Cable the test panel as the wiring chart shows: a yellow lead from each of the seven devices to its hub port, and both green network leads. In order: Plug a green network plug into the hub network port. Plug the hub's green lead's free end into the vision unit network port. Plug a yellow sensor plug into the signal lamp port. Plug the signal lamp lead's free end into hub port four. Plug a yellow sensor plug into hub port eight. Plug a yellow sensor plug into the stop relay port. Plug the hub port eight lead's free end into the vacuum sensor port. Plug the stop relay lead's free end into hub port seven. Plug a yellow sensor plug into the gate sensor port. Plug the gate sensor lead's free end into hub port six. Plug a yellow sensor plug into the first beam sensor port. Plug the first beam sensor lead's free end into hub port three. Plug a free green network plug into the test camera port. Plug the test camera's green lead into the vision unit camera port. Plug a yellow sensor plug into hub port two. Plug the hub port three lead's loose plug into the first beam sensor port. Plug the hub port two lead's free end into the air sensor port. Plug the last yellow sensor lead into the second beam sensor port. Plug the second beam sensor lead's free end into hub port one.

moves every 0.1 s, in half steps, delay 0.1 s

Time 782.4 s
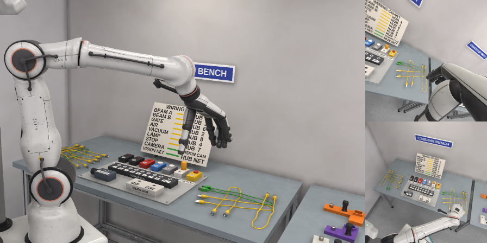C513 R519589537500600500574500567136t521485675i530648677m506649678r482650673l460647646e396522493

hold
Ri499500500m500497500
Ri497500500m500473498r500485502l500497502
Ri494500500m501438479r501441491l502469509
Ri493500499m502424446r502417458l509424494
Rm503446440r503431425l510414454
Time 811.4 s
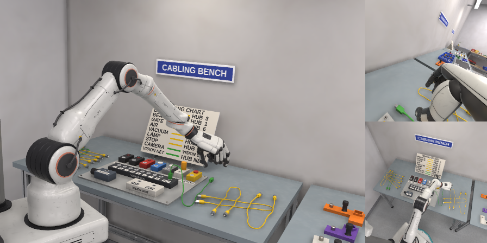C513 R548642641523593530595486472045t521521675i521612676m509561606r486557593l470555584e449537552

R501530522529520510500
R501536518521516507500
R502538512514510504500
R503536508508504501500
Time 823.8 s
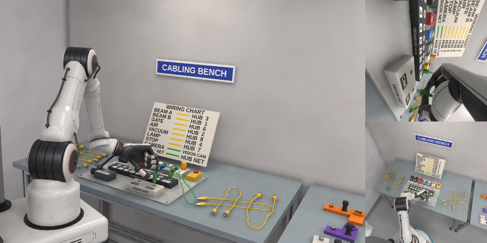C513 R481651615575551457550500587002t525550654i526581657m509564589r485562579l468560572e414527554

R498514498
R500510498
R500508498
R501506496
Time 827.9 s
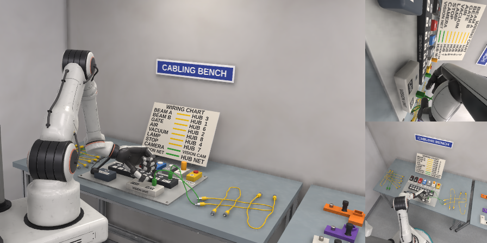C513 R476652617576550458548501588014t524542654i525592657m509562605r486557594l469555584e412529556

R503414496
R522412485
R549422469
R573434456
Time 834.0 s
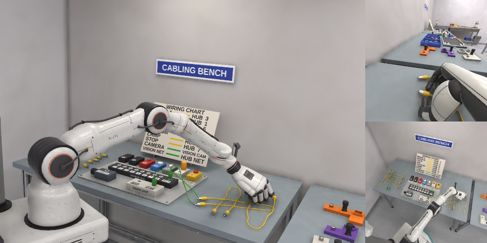C513 R597671618531586541579500439007t525547655i525587656m509562605r486557594l470555585e476571551

Rt500502500i501495500
Rt499502500i500495500
Rt499499500i499500500
Rt500501499i500498499m500500498r500500498l501500498
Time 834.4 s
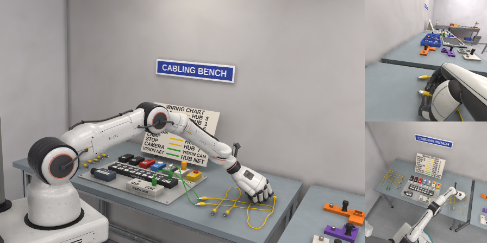C513 R597671618531586541579500439002t525548655i526582657m509562605r486557594l470555585e476571551

Rt500504498i501496498m500499495r500500496l501501496
R498502498t500505498i501495498r500500496
Rt500506498i501494498m500500495r500500496l501501496
Rm500500495r500500496l501501496
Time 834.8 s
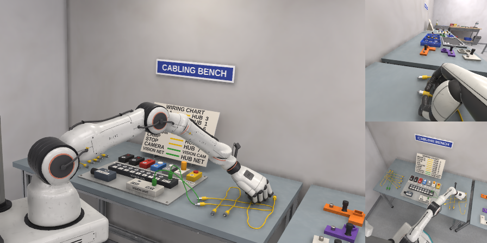C513 R597671618531586541579500439001t525549654i526581656m509561601r486557590l470556581e476571551

Rr500501496
Rt500506498m500500496r500501496l500501497
Rm500500496r500501496l500501497
hold
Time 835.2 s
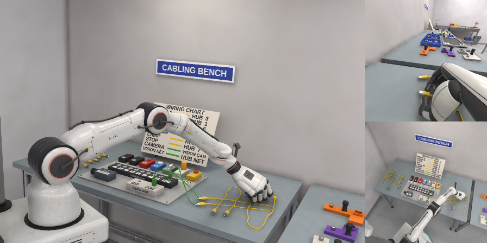C513 R597671618531586541579500439001t525549654i526581656m509561596r486558586l470557577e476571551

Rm500501496r500501496l500501497
hold
hold
Rm500502498r499502499l500501499
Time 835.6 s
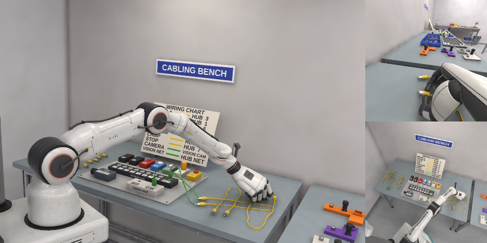C513 R597671618531586541579500439001t525549654i526581656m509562591r486559581l469559573e476571551

hold
hold
hold
hold
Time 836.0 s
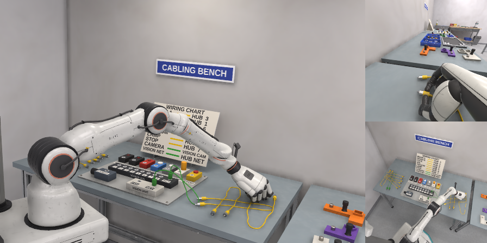C513 R597671618531586541579500439002t525549654i526581656m509564589r486560580l469560572e476571551

hold
R498498498t501511496i502490495m500499502r500500501l501499501
R498494498t502519491i503483490
R498480498t503521490i504481488r500501500
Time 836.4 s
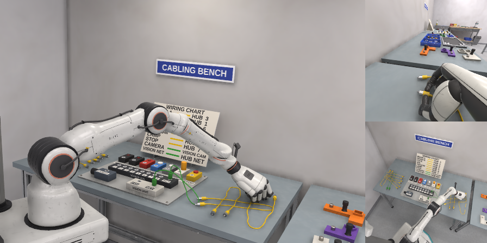C513 R597671618531586541579500439001t525550654i526581656m509564589r486560580l469560573e476571551

R498462500t502516493i503484492m500501498r500502498l500501499
R492442503496496497500t502512495i503488494m500501497r500501497l500501498
R483432508490490497500t502510496i502490495r500501498
R470420514483484491500t502511495i502489494
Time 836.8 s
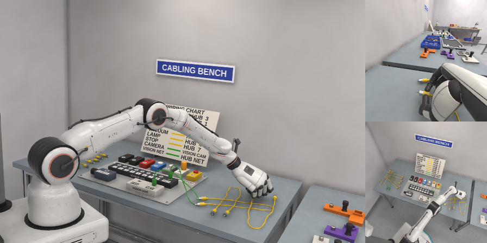C513 R596664619532586540580499439000t524551654i526580656m509564589r486561579l469560572e475566550

R457418520477478489500t502514494i502486493m500500501
R441424528470470485500t502516492i503484491l501500501
R433434533464464483500t503518491i504482490r499500500
R426448536460462482500t503520490i504480488
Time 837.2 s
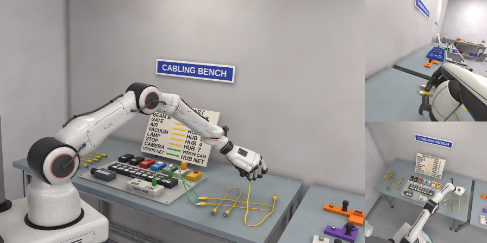C513 R587648623533589531588483455000t524551654i526580656m509564589r486561579l469560572e467552550

R426456538458460482500t504523488i505479487
R423468539459460480500
R423474539460460480500
R423480539460460482500
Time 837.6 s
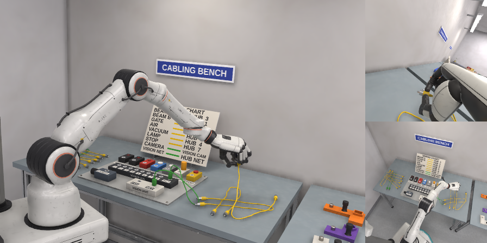C513 R572638630540591513592461491000t525551654i526580656m509564589r485561579l469560572e457542551

R426480538460460482500
R424482537460460480500
R424482535460460480500
R424482537460458482500
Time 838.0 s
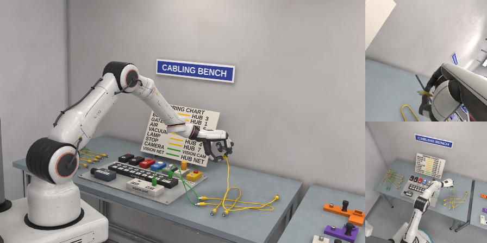C513 R556633638551586500582451531000t525551654i526580656m509564589r485561579l469560572e448536552

R426480538460460482500
R424482537460460482500
R424484537460460482500
R426488536462460482500
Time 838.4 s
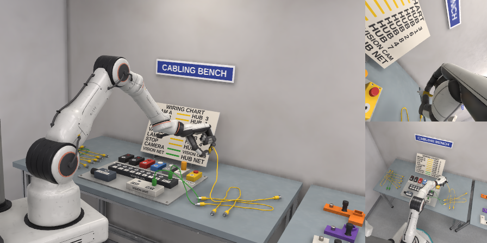C513 R540629647565576492559456568000t525551654i526580656m509564589r485561579l469560572e440532552

R426494536460460482500
R426504536460460482500
R426514536462460482500
R433526533464464485500
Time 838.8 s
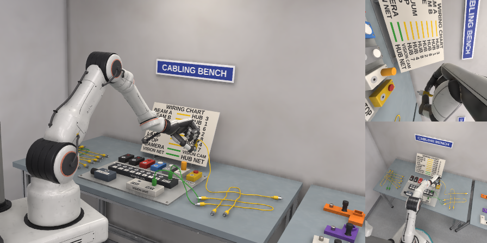C513 R525627656578562492530474592000t525551654i526580656m509564589r485561579l469560572e434530552

R441536528470468487500
R457544520477476491500
R470548512485484494500
R483550506492490497500
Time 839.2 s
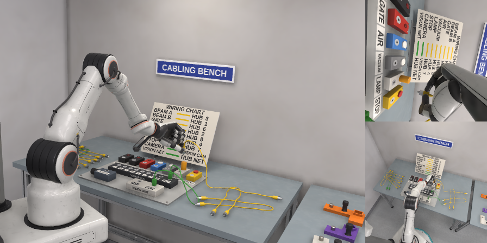C513 R512634663586552497506496600000t525551654i526580656m509564589r485561579l469560572e431532556

R494550501t503519491i504482490m500500499
R500546498t502515493i503485492l500500499
R501536496t502511495i502489494r500501499
R501524496t502510496i502490495
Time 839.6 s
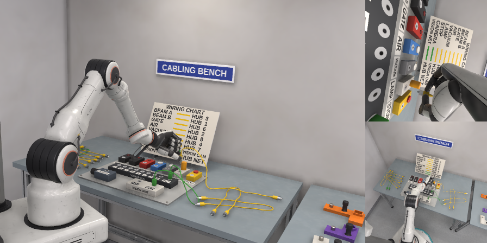C513 R510645664586550499501500600000t525551654i526580656m509564588r485561579l469560572e432537561

R501514496l501500500
R500504498m500500501
hold
hold
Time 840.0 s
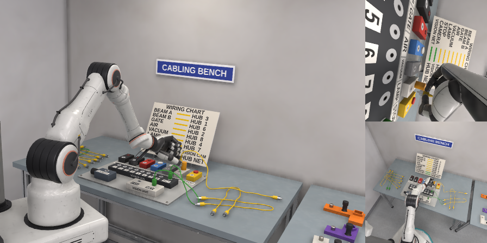C513 R510649664586550499501500600001t525550655i526580657m509564588r486562578l468560571e433539562

hold
R499502496
R499508496
R498514498502500498500
R498516498504500499500
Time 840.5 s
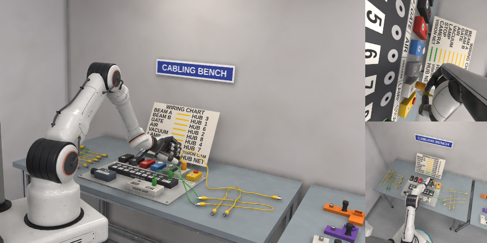C513 R510650664586550499501499600001t525550655i526580657m509564589r486562578l468560571e433540562

R496514497
R498510498502500498500
R500510498
R501508496
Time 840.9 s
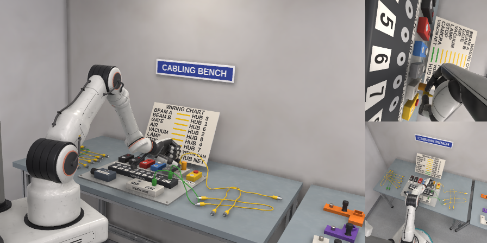C513 R509654664587550500501497600001t525550655i526580657m509564589r486562578l468560571e433542564

R501506496
R501506496
R500508498t502512495i502489494r500499501l501499501
R501510496t503514494i503487493
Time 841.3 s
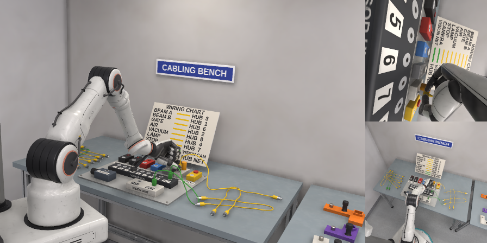C513 R509656664587549500501497600001t525550655i526580657m509564589r486562578l468560571e433543565

R501512496t503516492i503485491
R501514496t504519491i504483490
R501518494t504521490i503481489
R501520494t505523488i500478486
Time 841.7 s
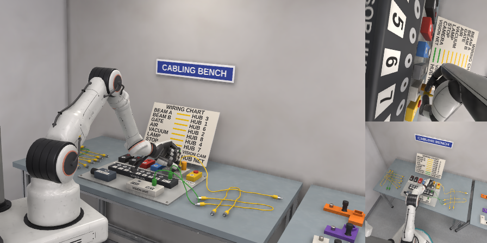C513 R510656665587549500501497600000t524551654i530580656m509564589r486561580l469559572e433544566

R501518492t508523488i494479486
R505512495
Rt510522488
R503508496
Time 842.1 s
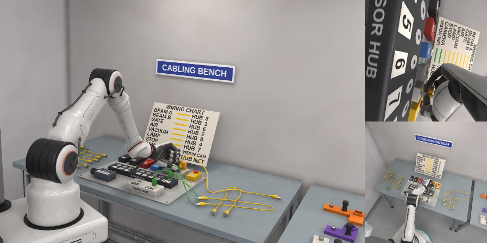C513 R509658664587549500501497600000t521551654i527580656m509564589r486561580l469559572e434545566

hold
Ri503479487
hold
hold
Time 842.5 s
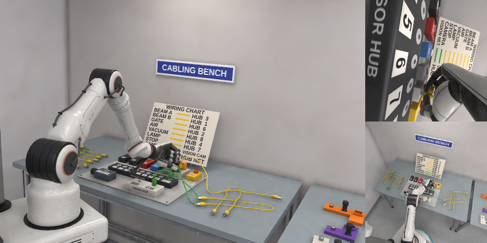C513 R509658664587549501501497600000t521551654i527580656m509564589r486561580l469559572e434545566

R503508496t508521490i502480488
R503506496t504510496i501491495
R503504496t500499500i499500500
R501502496i500501500
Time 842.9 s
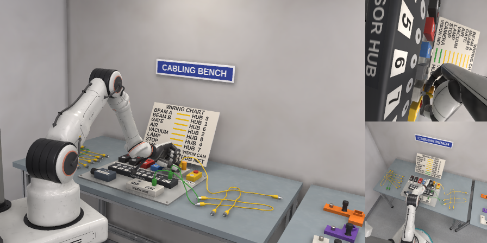C513 R510658664587549500501497600000t522551654i528580657m509564589r486561580l469559572e434545566

R503498496t500498500i500502500
R503494496t500498500i500503500
R503490496t500496500i500504500
R500488498t500496500
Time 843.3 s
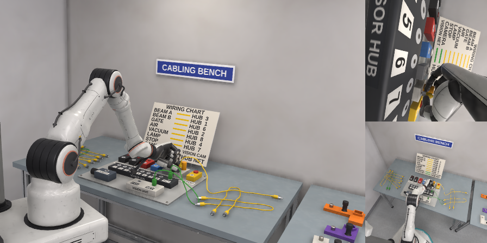C513 R510658664587549500501497600004t522548654i528582656m509564589r486561580l469559572e434545566

R500488498t500498500i499503500m500499502r500499501l500499501
R498488498t501501500i498502500m500499507r500499502l501498505
R499490496t502501501m500497511r500497509
R498492498m500498511r500498506l501498508
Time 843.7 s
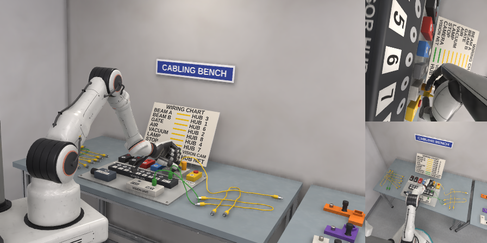C513 R510656664587549500501497600008t522546654i527586656m509563592r486560581l469558574e433543565

R500496498i499500500m499500508r500499504l500499505
Rt501500500m499501505r500500503l500500504
Rl501500502
Rm500500502r500500503l501500502
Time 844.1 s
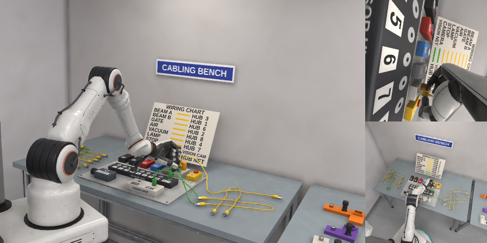C513 R510656664587549500501497600007t524546655i525587657m509562603r486558588l469556581e433543565

Rt500503500i500497500r500499505l501499503
Rt500505500i500495500
hold
Rt501499500i501495500
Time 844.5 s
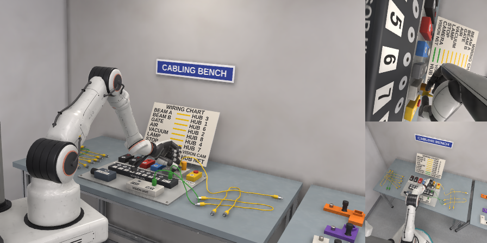C513 R510656664587549500501497600003t524549655i525585657m509562605r486557593l470555585e433543565

Ri500498500
Rt501507497i501492496m500500498r500501498l500500498
Rt502515493i503486492m500500495r500500496l501500496
Rt501511495i502490494r500500496l501501496
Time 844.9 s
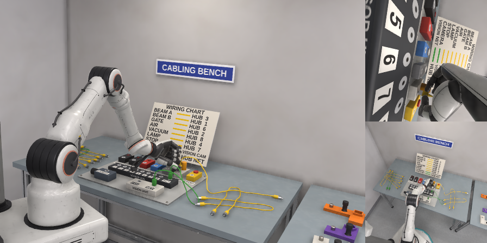C513 R510656664587549500501497600001t525549654i526582657m509562605r486557594l470555585e433543565

Rt501510496i502490495m500500495r500500496l502501496
Rm500500496r500500496l501501496
Rt501511495m500500496r500500496
Rt501512495i502489495m500500496r500501496l500501497
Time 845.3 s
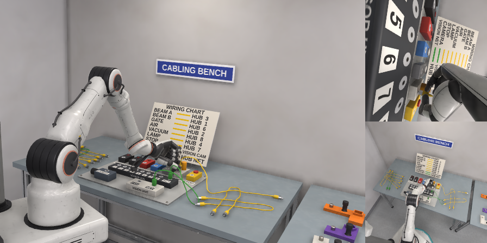C513 R510656664587549500501497600000t525551654i526580656m509562598r486557588l471556579e433543565

Ri502488494m500500496r500501496l500501497
Rt502513495m500500496r499501496l500501497
Rt502514494i502487493m500501496r499501496l500501497
Ri502486493
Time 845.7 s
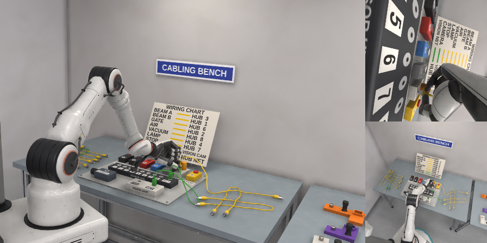C513 R510656664587549500501497600000t525551654i527580656m509562593r486558583l470558575e433543565

R500500498t502514493m500502498r500502498l500501498
R500504498t502515493m500501498l500501499
R500506498t502517492i503484492m500501499r500502499
R500508498t503519490i504482490r499502499
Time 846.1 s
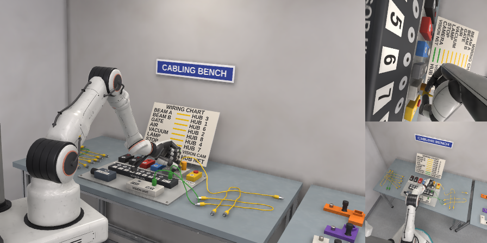C513 R510656664587549500501497600000t524551654i526580656m509564589r486559580l469559572e433543565

R501510496t504521489i504480488
R501512496t505523488i505479487
R501514496
R501514496
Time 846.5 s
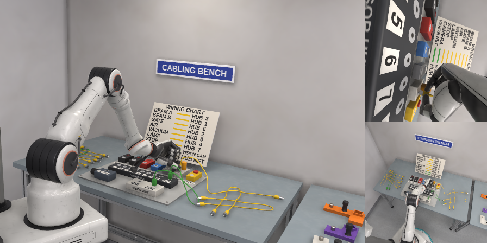C513 R510656664587549500501497600000t523551654i526580656m509564589r485561579l469559572e433544565

hold
hold
hold
hold
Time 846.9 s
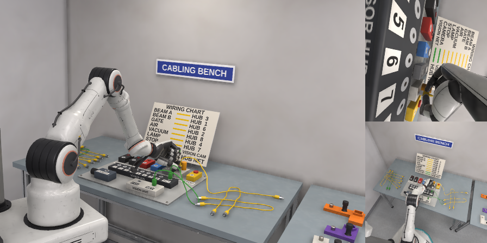C513 R510656664587549500501497600000t523551654i526580656m509564589r485561579l469559572e434544565

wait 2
R501512496
hold
R499512494
hold
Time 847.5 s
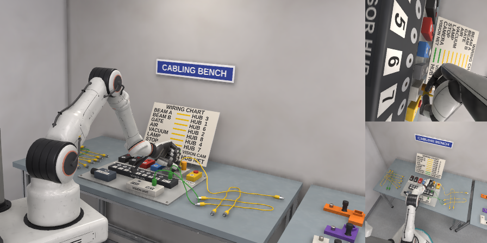C513 R509657664587549500501497600000t523551654i526580656m509564589r485561579l469559572e434544566

R499510494
R497512493
hold
hold
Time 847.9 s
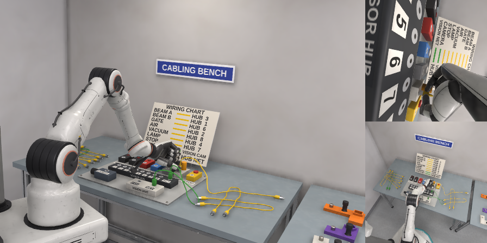C513 R509657664587549501501497600000t523552654i526580656m509564589r485561579l469559572e433544566

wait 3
R499510494t504514493i503487493
Rt501502499i501497499
Rt500499500i500501500
Rt500498500
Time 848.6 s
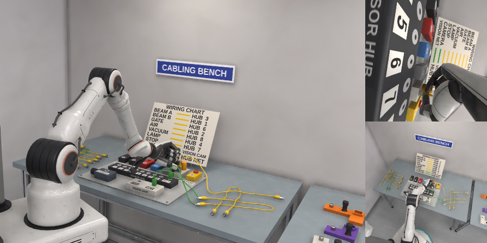C513 R509657664587549501501497600000t523551654i526581656m509564589r485561579l469559572e433544566

R503502494t500498500i499502500
Rt500497500i499502500
Rt501493500i499509500m500499505r500498503l501498503
Rt501493500i499511499m500499508r500499505l500499505
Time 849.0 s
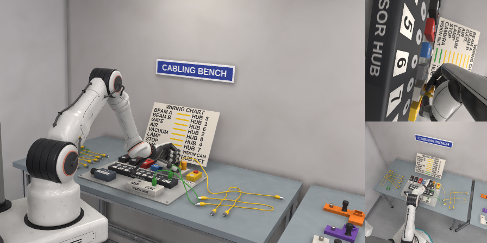C513 R509658664587549500501497600005t523548654i525584656m509564589r485561580l469559572e433544566

Ri499508500m500499508r501496507l501497508
Ri500502500m500500508r500498508
R498498498m500499508r500500505l500500504
Rt501500500r500501505l501500502
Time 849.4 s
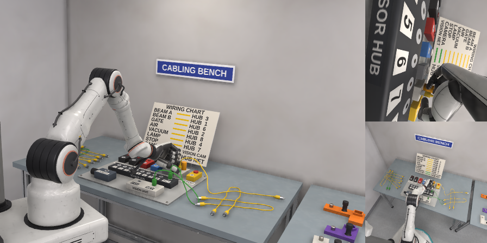C513 R509658664587549500501497600015t524542654i525593656m509563600r486557589l469556581e434544566

Ri500499500m500500503r500500503l501500502
R501496496m500500502r500500503l501500502
R501494496r500499502l500500502
R500492498l500499502
